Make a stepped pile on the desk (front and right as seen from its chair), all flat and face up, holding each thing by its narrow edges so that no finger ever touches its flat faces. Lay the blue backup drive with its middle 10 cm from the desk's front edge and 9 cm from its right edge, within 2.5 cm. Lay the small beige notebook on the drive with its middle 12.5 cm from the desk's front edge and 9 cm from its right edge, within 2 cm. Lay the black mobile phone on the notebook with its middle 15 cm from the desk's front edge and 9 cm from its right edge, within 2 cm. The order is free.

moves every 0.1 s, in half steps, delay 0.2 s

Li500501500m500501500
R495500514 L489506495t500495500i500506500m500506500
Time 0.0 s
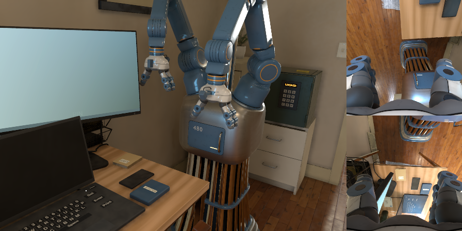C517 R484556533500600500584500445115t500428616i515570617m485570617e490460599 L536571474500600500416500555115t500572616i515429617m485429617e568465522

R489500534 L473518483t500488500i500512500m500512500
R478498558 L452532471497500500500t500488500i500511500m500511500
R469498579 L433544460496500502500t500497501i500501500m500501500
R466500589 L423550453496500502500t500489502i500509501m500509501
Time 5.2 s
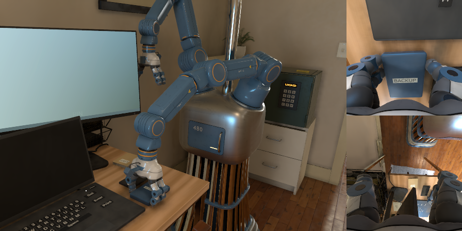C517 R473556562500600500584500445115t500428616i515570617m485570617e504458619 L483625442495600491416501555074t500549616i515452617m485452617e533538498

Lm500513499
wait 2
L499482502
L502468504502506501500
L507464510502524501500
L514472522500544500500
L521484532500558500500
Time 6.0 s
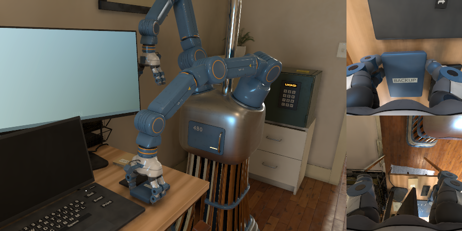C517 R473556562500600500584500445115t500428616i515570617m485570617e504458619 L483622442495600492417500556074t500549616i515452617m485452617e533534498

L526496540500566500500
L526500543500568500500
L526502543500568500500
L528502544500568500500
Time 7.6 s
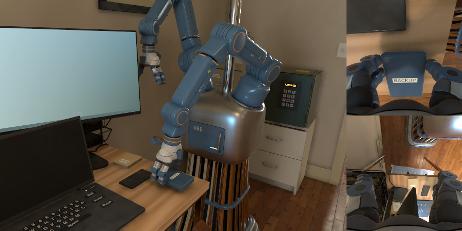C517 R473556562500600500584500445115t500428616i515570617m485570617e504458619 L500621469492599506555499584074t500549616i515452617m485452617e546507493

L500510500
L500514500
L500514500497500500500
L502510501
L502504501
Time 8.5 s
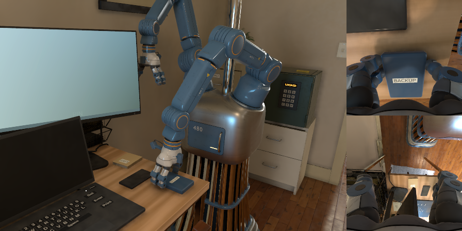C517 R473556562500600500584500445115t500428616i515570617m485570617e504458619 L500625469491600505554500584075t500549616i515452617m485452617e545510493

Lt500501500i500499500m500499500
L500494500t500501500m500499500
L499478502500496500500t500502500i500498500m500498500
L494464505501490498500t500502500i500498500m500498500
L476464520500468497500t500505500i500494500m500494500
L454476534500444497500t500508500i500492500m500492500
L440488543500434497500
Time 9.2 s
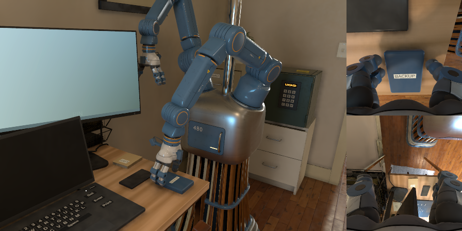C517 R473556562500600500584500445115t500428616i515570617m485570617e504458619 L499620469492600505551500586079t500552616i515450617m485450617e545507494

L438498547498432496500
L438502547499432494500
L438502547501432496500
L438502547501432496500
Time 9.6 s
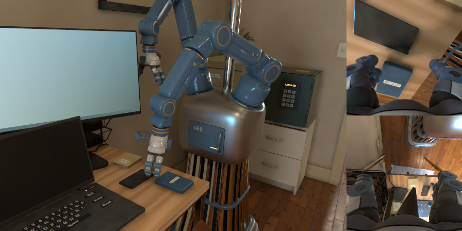C517 R473556562500600500584500445115t500428616i515570617m485570617e504458619 L488617478493600501507500600093t500559616i515443618m485443617e534505507

L438502547501432496500
L436502545501432498500
L438502547501432498500
L440502543502436497500
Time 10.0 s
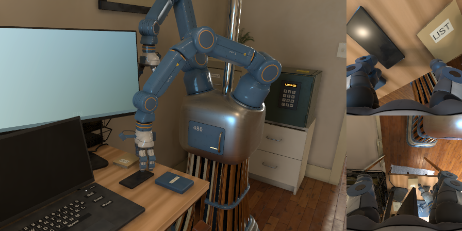C517 R473556562500600500584500445115t500428616i515570617m485570617e504458619 L474618488497600498457500590094t500559616i515442618m485442617e523512522

L445502540504440498500
L458502532503452500500
L472502522501468498500
L486500510500484500500
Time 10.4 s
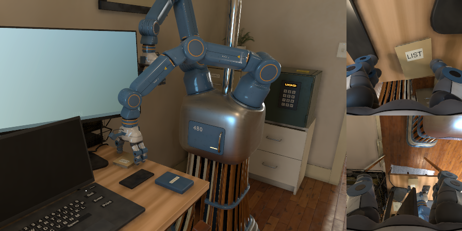C517 R473556562500600500584500445115t500428616i515570617m485570617e504458619 L461618498500600499419500559094t500559616i515442618m485442617e517522531

L496500502
L500500500
hold
hold
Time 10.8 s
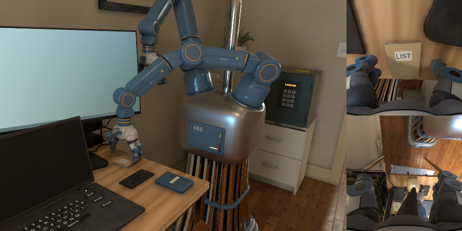C517 R473556562500600500584500445115t500428616i515570617m485570617e504458619 L457619500500600500411500546094t500559616i515442618m485442617e516526533

L500510500
L501522498
L501528498
L498528499
L500520500
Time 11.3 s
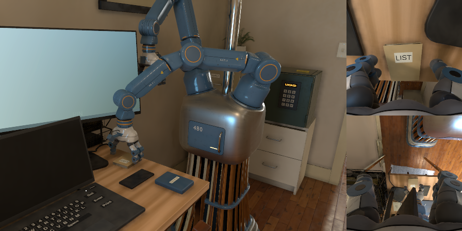C517 R473556562500600500584500445115t500428616i515570617m485570617e504458619 L457621500500600500411500546094t500559616i515442618m485442617e516528532

L500510500
hold
hold
hold
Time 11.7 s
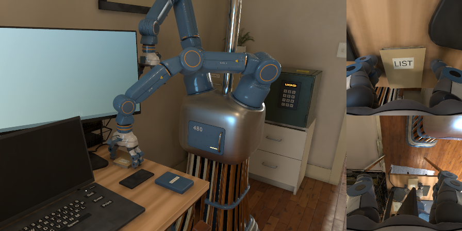C517 R473556562500600500584500445115t500428616i515570617m485570617e504458619 L457625500500600500411500546095t500559616i515442617m485442617e516532532

Lt500495500i500505500m500506500
Lt500489500i500511500m500512500
Lt500488500i500512500m500512500
Lt500489500i500512500m500513500
Lt500489500i500512500m500513500
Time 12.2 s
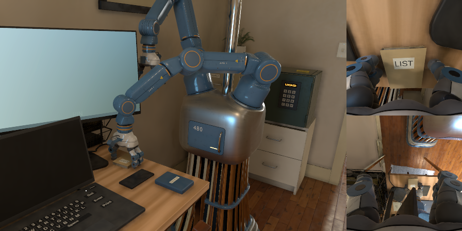C517 R473556562500600500584500445115t500428616i515570617m485570617e504458619 L457625500500600499411501546084t500553616i515447617m485447617e516532532

Lt500492500m500508500
Lt500497500i500501500m500502500
Lt500493499i500504500m500504500
Lt500490499i500506500m500507500
hold
Lt500489498i500509499m500509499
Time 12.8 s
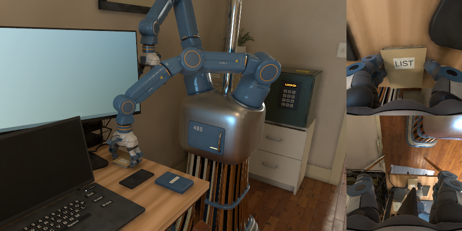C517 R473556562500600500584500445115t500428616i515570617m485570617e504458619 L457625500500600500411500546071t500547616i515454617m485454617e516532532

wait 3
L502484501
L503466500502502501500
L513456489502522501500
L532462476500544500500
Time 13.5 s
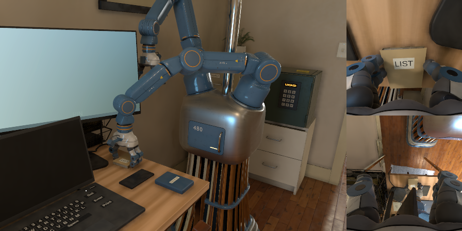C517 R473556562500600500584500445115t500428616i515570617m485570617e504458619 L457624500500600500411500546070t500546615i515454617m485454617e516531532

L549478461500560500500
L560492454500570500500
L565498450500574500500
L566500451500574500500
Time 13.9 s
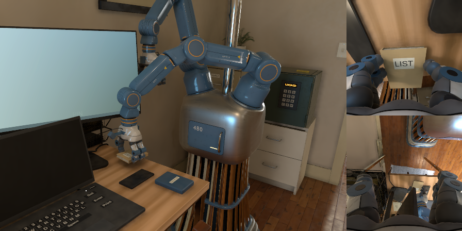C517 R473556562500600500584500445115t500428616i515570617m485570617e504458619 L463617495500600500429500570070t500546615i515454617m485454617e518520529

L566500451500574500500
L565500450500574500500
L565500450500574500500
L565500450500572500500
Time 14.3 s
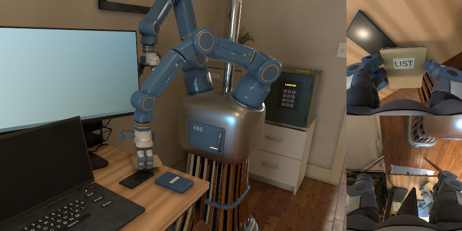C517 R473556562500600500584500445115t500428616i515570617m485570617e504458619 L478617484500600500477500597070t500546615i515454617m485454617e525511517

L560500454501566498500
L552500461500560497500
L541500470498546499500
L529498479500532500500
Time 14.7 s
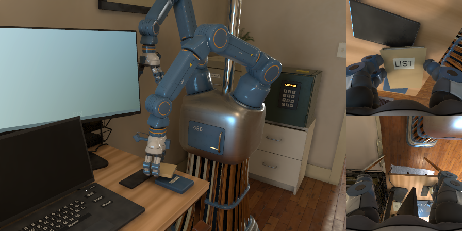C517 R473556562500600500584500445115t500428616i515570617m485570617e504458619 L491617473500600500530500595070t500546615i515454617m485454617e535507505

L517498490500518500500
L505498496
hold
hold
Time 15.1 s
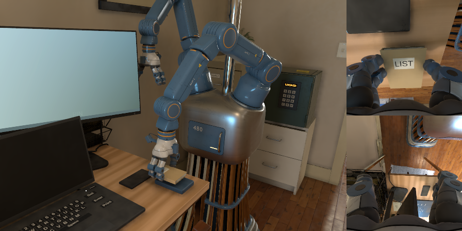C517 R473556562500600500584500445115t500428616i515570617m485570617e504458619 L498617468500600500554500584070t500546615i515454617m485454617e540506500

L499504504
L497510508
L497514510
L497514510
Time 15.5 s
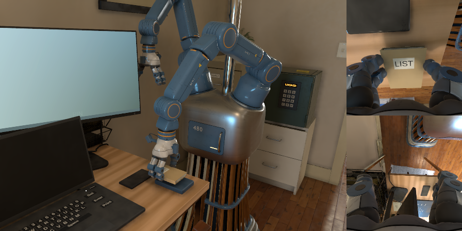C517 R473556562500600500584500445115t500428616i515570617m485570617e504458619 L498618468500600500554500584070t500546615i515454617m485454617e540506500

L497510508
L499504504
hold
hold
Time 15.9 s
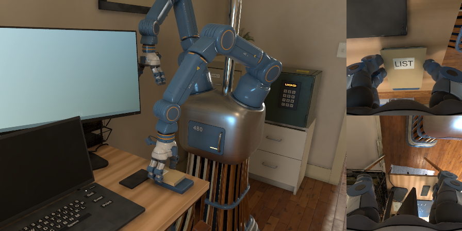C517 R473556562500600500584500445115t500428616i515570617m485570617e504458619 L497621470500600500554500584070t500546615i515454617m485454617e538508500

L500500500
hold
Lt500490499
Lt500495502i500504501m500504501
Lt500506504i500494503m500494503
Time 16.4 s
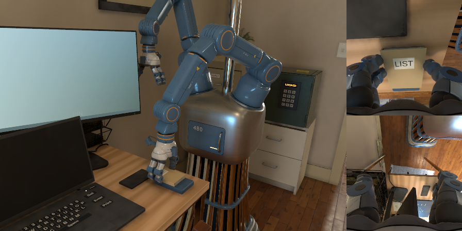C517 R473556562500600500584500445115t500428616i515570617m485570617e504458619 L497621470500600500554500584070t500546615i515454617m485454617e538508500

Lt500516503i500485502m500485502
Lt500524499i500478500m500478500
Li500482498m500482498
hold
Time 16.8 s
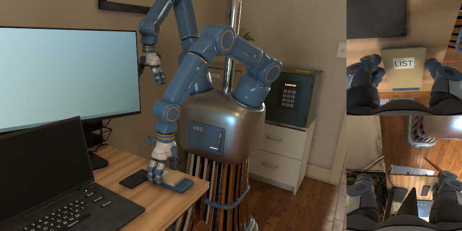C517 R473556562500600500584500445115t500428616i515570617m485570617e504458619 L497621470500600500554500584088t500556619i515445620m485446620e538508500

Li500494498m500494498
hold
L499496502500502500500t500499500i500502500m500502500
L499482502500508500500t500492500i500509500m500509500
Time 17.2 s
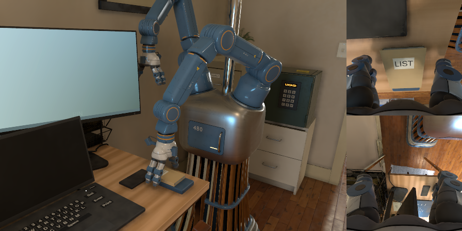C517 R473556562500600500584500445115t500428616i515570617m485570617e504458619 L497621470500600500554500584115t500571616i515431618m485431618e538508500

L494468501500518500500t500489500i500511500m500512500
L480468501503540500500t500489499i500510499m500510499
L463478501504564498500t500490499i500510499m500510499
L453490501502574497500t500490499i500510499m500510499
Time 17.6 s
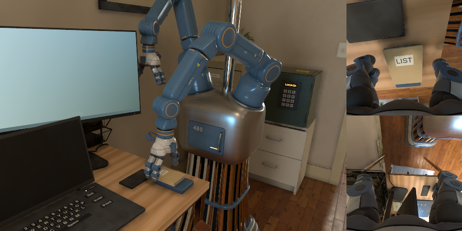C517 R473556562500600500584500445115t500428616i515570617m485570617e504458619 L496616471500600500563500577101t500563617i515439618m485440618e539506501

L452498503501574496500t500489500i500511499m500511499
L452502503501574496500t500488498i500512497m500512497
L450502501502574497500t500488496i500513495m500513495
L450504501501574496500t500488493i500513493m500514493
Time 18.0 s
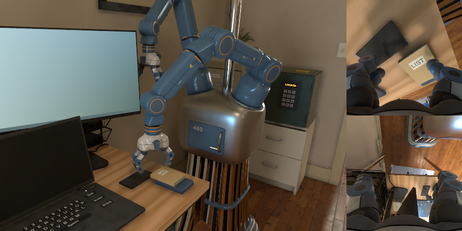C517 R473556562500600500584500445115t500428616i515570617m485570617e504458619 L486615471504600501594496533078t500551616i515451617m485451617e538511499

L450504501500574497500t500488493i500511494
L452502503500572497500t500498500i500501500m500501500
L457502502500566497500t500500499i500501499m500500499
L467502501498550499500t500499499m500499500
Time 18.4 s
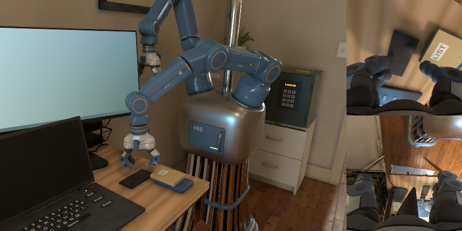C517 R473556562500600500584500445115t500428616i515570617m485570617e504458619 L475615471506600499597493477050t500537610i515465610m485465610e533522500

L477500501498534499500t500497498i500503499m500502499
L487498501498518499500t500499499i500501499m500501499
L496500502m500500499
Lt500498499i500502499m500502499
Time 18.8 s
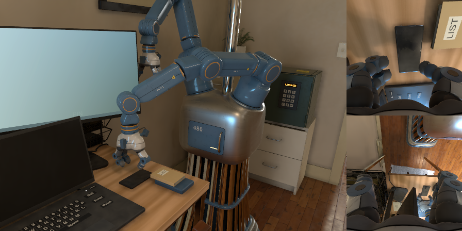C517 R473556562500600500584500445115t500428616i515570617m485570617e504458619 L468616472507600496583491446049t500537609i515465610m485465611e529530503

Lt500499499i500501499m500501499
hold
Li500501500m500501500
Lt500499499i500502500m500502500
Lt500496498i500504499m500504499
Lt500499500i500501500m500501500
Li500499500
hold
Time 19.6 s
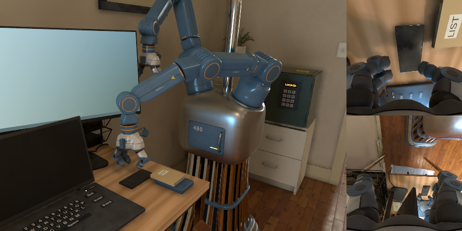C517 R473556562500600500584500445115t500428616i515570617m485570617e504458619 L468616472507600495583491445044t500535607i515468609m485468609e529531504

Lt500506502
Lt500503503
Lt500503502
Lt500502502
Lt500503502
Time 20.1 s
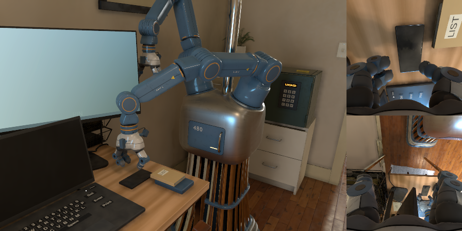C517 R473556562500600500584500445115t500428616i515570617m485570617e504458619 L468616472507600495583491445047t500538610i515467609m485468609e529531504

Lt500503502
Lt500503502
Lt500503502
Lt500503502
Lt500503502
Lt500503502
Lt500503502
Lt500504501
Lt500504501
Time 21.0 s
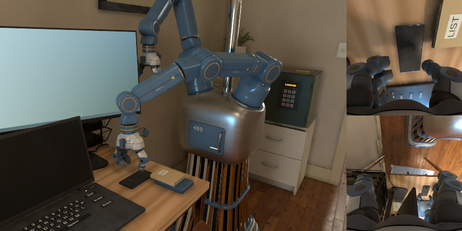C517 R473556562500600500584500445115t500428616i515570617m485570617e504458619 L468616472507600495583491445054t500545615i515467609m485468609e529531504

L500502500t500504501
L500506500t500504501
L502508501t500504501
L502510501t500504501
L502510501t500504501
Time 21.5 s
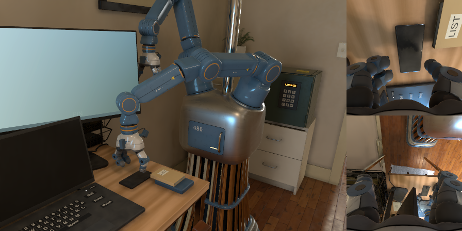C517 R473556562500600500584500445115t500428616i515570617m485570617e504458619 L468616472507600495583491445059t500550616i515467609m485468609e529532504

L500508500t500504501
L500508500t500504500
L502508501t500504500
L503508500t500504500
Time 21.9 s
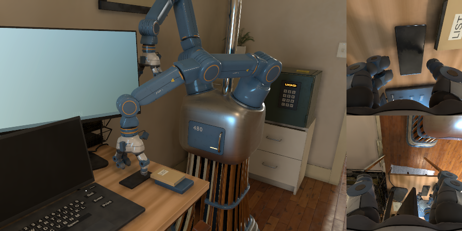C517 R473556562500600500584500445115t500428616i515570617m485570617e504458619 L468618472507600495583491445064t500554617i515467609m485468609e529533504

L501508498t500504500
L500508500t500504500
L502508501t500504500
L502508501t500504500
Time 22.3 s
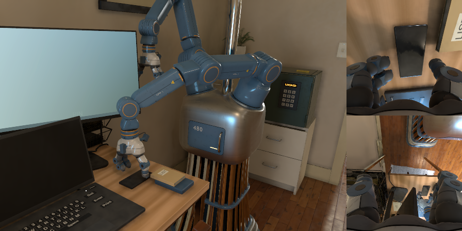C517 R473556562500600500584500445115t500428616i515570617m485570617e504458619 L468620472507600495583491445068t500559617i515467609m485468609e529535504

L502508501t500504500
L500508500t500504499
L500510500t500504499
L500514500t500504499
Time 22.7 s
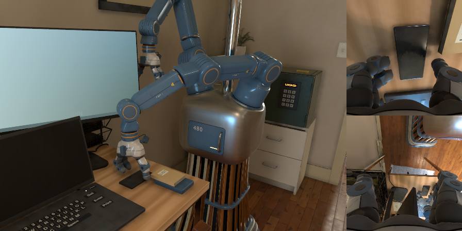C517 R473556562500600500584500445115t500428616i515570617m485570617e504458619 L469622472507600495583491445073t500564617i515467609m485468609e528536504

L500518500
L502518501
L500512500t500501500
L500506500
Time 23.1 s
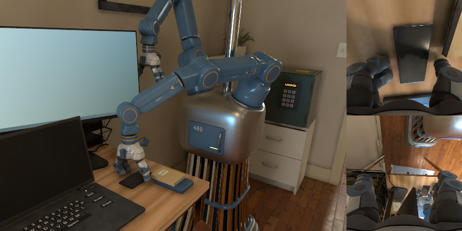C517 R473556562500600500584500445115t500428616i515570617m485570617e504458619 L469625472507600495583491445078t500568616i515467609m485468609e528539504

hold
hold
L500500500500502500500t500499499i500501500m500501500
Lt500496499i500504500m500505500
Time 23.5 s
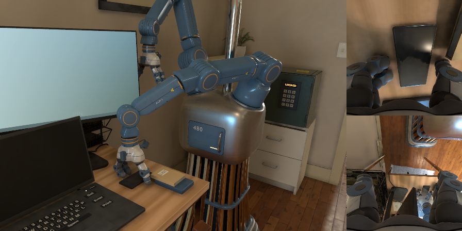C517 R473556562500600500584500445115t500428616i515570617m485570617e504458619 L469627472507600495583491445079t500569616i515467609m485468609e528541505

hold
Lt500495500i500504500
Lt500494500i500504500m500505500
Lt500494500i500504500m500505500
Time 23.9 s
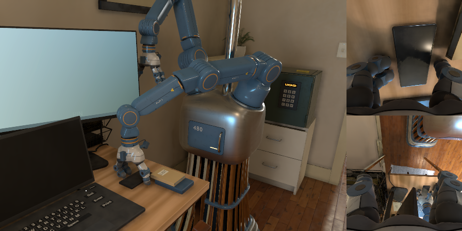C517 R473556562500600500584500445115t500428616i515570617m485570617e504458619 L469627472507600495583492445073t500566616i515470609m485471609e528541505

Lt500494500i500504500
Lt500494500i500504500m500505500
Lt500499500i500504500m500505500
Li500504500m500503500
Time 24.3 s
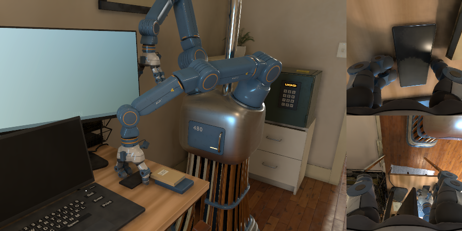C517 R473556562500600500584500445115t500428616i515570617m485570617e504458619 L469627472507600495583491445063t500560616i515474609m485476609e528541505

Li500505500m500499500
Li500505500
Lt500498501i499500500m500501500
Lt500493501i500501499m500504499
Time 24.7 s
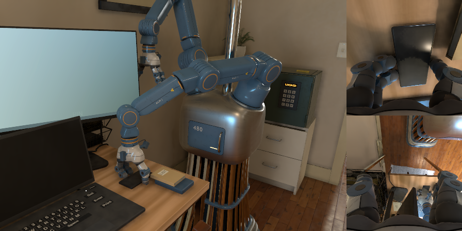C517 R473556562500600500584500445115t500428616i515570617m485570617e504458619 L468627472507600495583491445059t500560615i515477609m485478610e528541505

Lt500489502i500503498m500506498
Lt500487501i500504497m500506497
Li500505497
hold
hold
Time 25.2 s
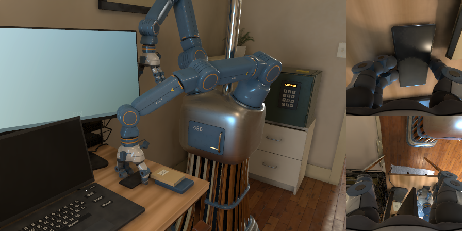C517 R473556562500600500584500445115t500428616i515570617m485570617e504458619 L469627472507600495583491445057t500557616i515478609m485478610e528541505

L502482501m500506497
L502464501500498500500
L503448500500486500500
L510446500500470500500
L522460496500450500500
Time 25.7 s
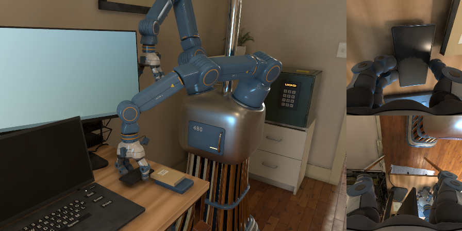C517 R473556562500600500584500445115t500428616i515570617m485570617e504458619 L469622472507600495584491446057t500557616i515478609m485478610e528537504

L535480495500434500500
L541492494500428500500
L543498494500428500500
L545500495500428500500
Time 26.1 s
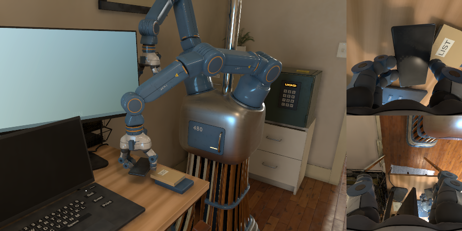C517 R473556562500600500584500445115t500428616i515570617m485570617e504458619 L474615471508600499598492484057t500557616i515478609m485478610e531526502

L542498496500426500500
L542498496500426500500
L542498496501428498500
L541500494501434498500
